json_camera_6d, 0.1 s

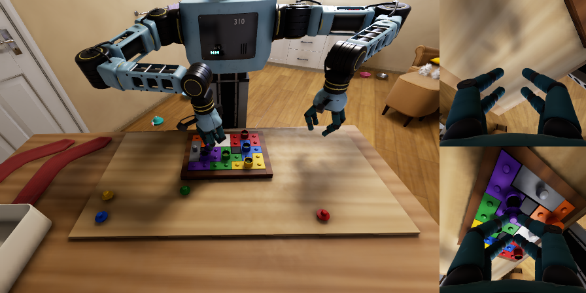R -22 -15 655, 16 68 72, -53 -56 64, 10, tips 19 -12 131, 19 14 131, -19 9 129, -19 -7 129. L 331 -65 652, 7 72 69, -73 -44 52, 28, tips 19 22 131, 19 -22 131, -19 -22 131, -19 22 131. Base. Camera 522, -4 -74 -67
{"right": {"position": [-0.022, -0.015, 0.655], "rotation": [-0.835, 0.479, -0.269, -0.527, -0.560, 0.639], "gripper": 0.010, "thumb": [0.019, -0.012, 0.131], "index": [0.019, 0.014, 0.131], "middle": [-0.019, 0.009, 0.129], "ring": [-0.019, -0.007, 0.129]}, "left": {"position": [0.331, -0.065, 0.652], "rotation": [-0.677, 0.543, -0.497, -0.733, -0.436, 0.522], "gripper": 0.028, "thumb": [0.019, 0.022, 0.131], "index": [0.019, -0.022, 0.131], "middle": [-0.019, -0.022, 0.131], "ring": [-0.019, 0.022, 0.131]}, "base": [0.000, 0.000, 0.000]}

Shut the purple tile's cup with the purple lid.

{"right": {"position": [-0.027, -0.013, 0.653], "rotation": [-0.835, 0.480, -0.269, -0.527, -0.560, 0.639], "gripper": 0.000, "thumb": [0.019, -0.008, 0.130], "index": [0.019, 0.008, 0.129], "middle": [-0.019, 0.009, 0.129], "ring": [-0.019, -0.007, 0.129]}, "left": {"position": [0.331, -0.065, 0.652], "rotation": [-0.677, 0.543, -0.497, -0.733, -0.436, 0.522], "gripper": 0.028, "thumb": [0.019, 0.023, 0.131], "index": [0.019, -0.022, 0.131], "middle": [-0.019, -0.022, 0.131], "ring": [-0.019, 0.022, 0.131]}, "base": [0.000, 0.000, 0.000]}
